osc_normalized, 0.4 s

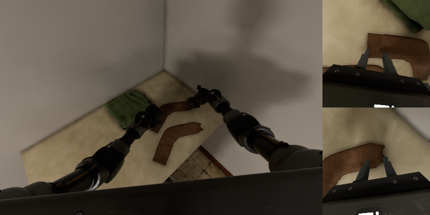R 671 -279 849, 40 4 -92, 1 -100 -3, 39. L 525 -3 850, 16 0 -99, 80 -59 13, 38. Base. Head -5 55. Camera 122 -7 1628, 57 -5 -82, -9 -100 0

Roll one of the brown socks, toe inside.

[0.078, -0.008, -0.015, -0.044, 0.027, 0.071, 0.30, 0.028, -0.007, -0.018, -0.044, 0.036, 0.117, 0.30, 0.000, 0.000, 0.000, 0.000, 0.000]
